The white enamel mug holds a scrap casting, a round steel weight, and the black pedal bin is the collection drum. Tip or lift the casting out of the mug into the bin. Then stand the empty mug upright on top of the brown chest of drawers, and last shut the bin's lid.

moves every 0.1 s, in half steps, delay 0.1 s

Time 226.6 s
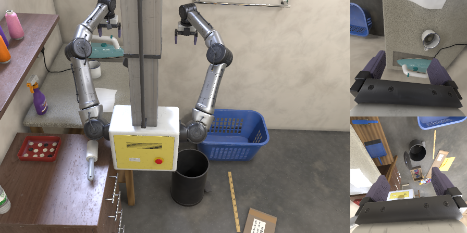C543 R526721642500600500600500500094e564697573 L422719649500600500400500500094e397699576

hold
B500496504
B500485514
B500470527
B499456539
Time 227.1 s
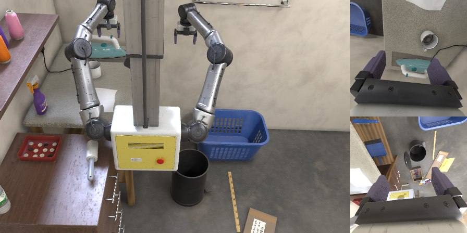C543 R526721644500600500600500503094e565697575 L421718648500600500400500497094e398699574

B498446547
B496441551
B493442551
B492448548
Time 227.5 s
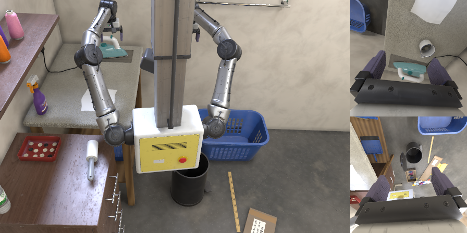C543 R530721648500600500599500517094e577697585 L426719637500600500401500483094e411699563

B492457540
B493469529
B496483516
hold
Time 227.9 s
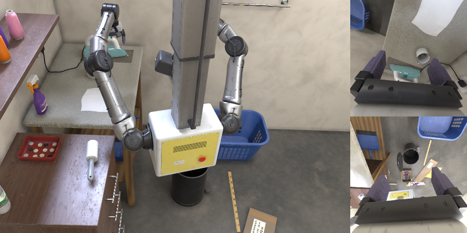C543 R532721650500600500596500527094e586697593 L430719628500600500404501472094e425699551

hold
hold
hold
hold
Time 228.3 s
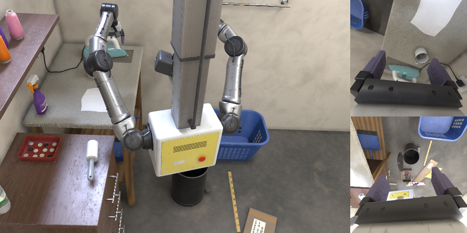C543 R531721650500600500596500528094e586697594 L428718627500600500404500472094e425699550

hold
hold
hold
L494508500498512506500
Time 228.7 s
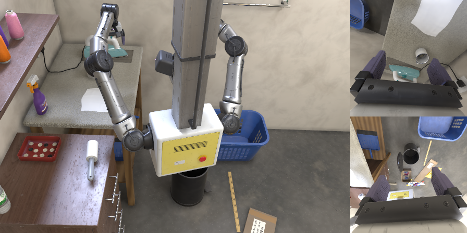C543 R531721650500600500596500528094e587697594 L429719627500600500404500472094e426699550

L490520502496524515500e491512508
L486528504493532520500e489514509
L482532503491540526500e495508506
L479534503490544528500e499502502
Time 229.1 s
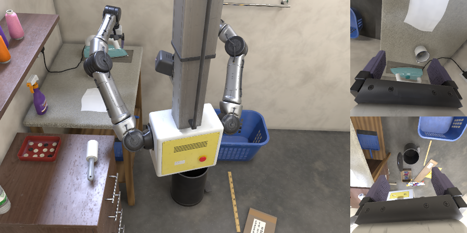C543 R532721650500600500596500528094e587697594 L427723628488599497401488491094e424700551

L479538506488546529500
L478538508490548531500
L475536508488548529500
L474536509487546531500
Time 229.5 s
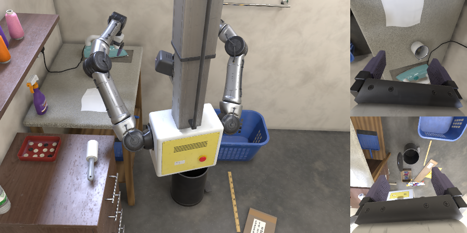C543 R532721650500600500596500528094e587697594 L422731629466594497409468527094e423701551

L473536511486546532500
L473536511486546532500
L471536512486544532500e477514499
L471536512486544532500e469522500
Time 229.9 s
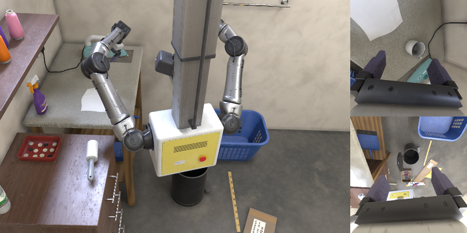C543 R532721650500600500596500528094e587697594 L416739631444583503434454559094e421702551

L471536512486544532500e467524499
L473536514484546531500e464528499
L474534515484546531500e464530496
L476534513487544531500e461532493
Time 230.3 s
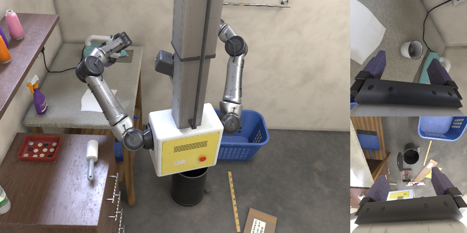C543 R532721650500600500596500528094e587696594 L410747634429569515470451582094e414708551

L478532513487544531500e460534492
L481530510484546531500e455538491
L485528511484546531500e459534489
L487528510484544531500e459538486
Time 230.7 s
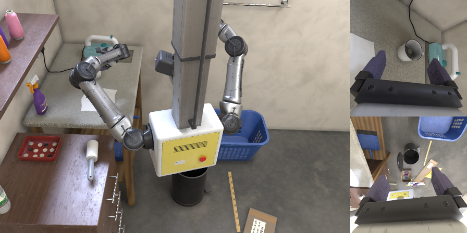C543 R531721650500600500596500528094e587697594 L405753637423554534511459590094e405715549

L489528509484544531500e462536483
L489528509484546531500e459540481
L489528509484546531500e461536478
L489528509484542531500e462538476
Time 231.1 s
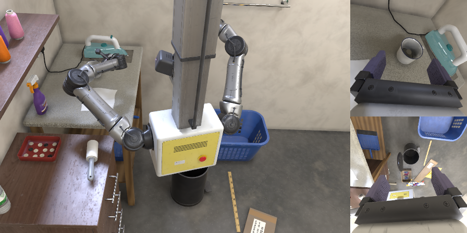C543 R532721650500600500596500528094e587696594 L403759639427542554549477584094e397723546

L491526508486540530500e467536477
L494522508488534524500e474524478
L496518505490526518500e479522482
L497510503495514509500
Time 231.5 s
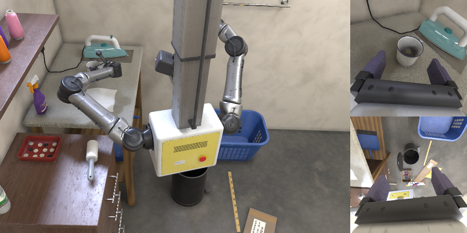C543 R531721650500600500596500528094e587697594 L401764640436535569573498569094e390730541

hold
hold
L500500500500500500500
L499502502
L492514509
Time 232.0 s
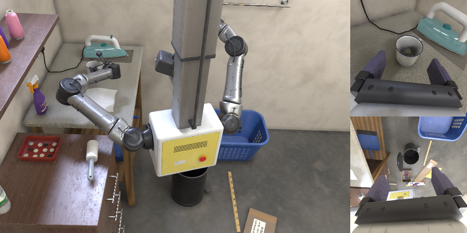C543 R532721650500600500596500528094e587697594 L401765641438534571576500566094e389732540

L485530521
L477542533500502500500
L472546539
L469542540
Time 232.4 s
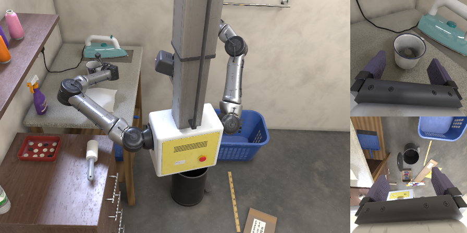C543 R532721650500600500596500528094e587697594 L397772646439534571576500565094e389735542

L472534536
L474522533
L477514530
L481508526
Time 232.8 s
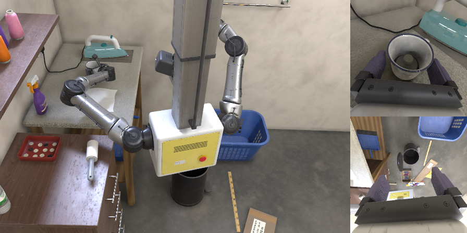C543 R532721650500600500596500528094e587697594 L391779654439534571576500565094e390740547

L485506518
L491502508
hold
L500500500
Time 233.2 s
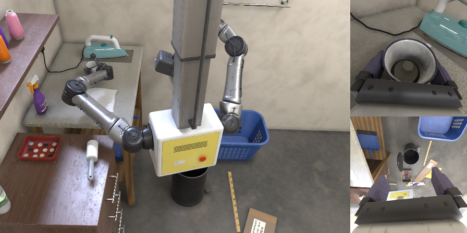C543 R532721650500600500596500528094e587697594 L388780657439534571576500565094e391741550

hold
L500500500501500498460
L500500500501500498460
L500500500500500500460
L500500500499500502460
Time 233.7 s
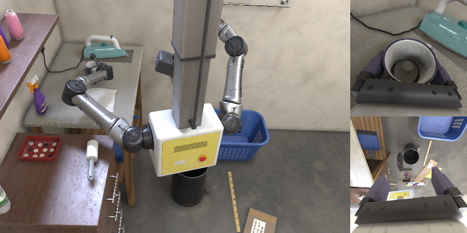C543 R532721650500600500596500528094e587697594 L388780657439534572576499565088e391742549

L500500500500500500460
L500500500500500500490
L500496500500500500490
L501484498500500500490
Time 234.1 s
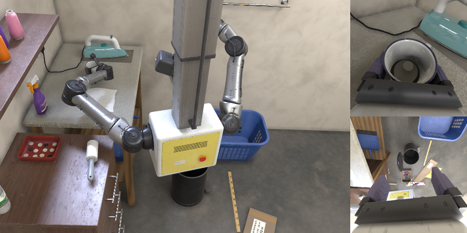C543 R532721650500600500596500528094e587697594 L388780657439534571576500565081e391742549

L504468498e502480494
L517452496503504497500e502472488
L529446490502506494500
L541442485504508493500
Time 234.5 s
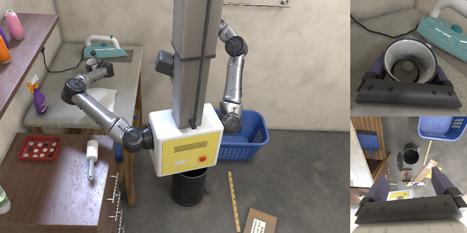C543 R532721650500600500596500528094e587696594 L391773656441535573577498563081e391738548

L550446482503510490500
L551456480503512490500
L545464483502510491500
L526478491
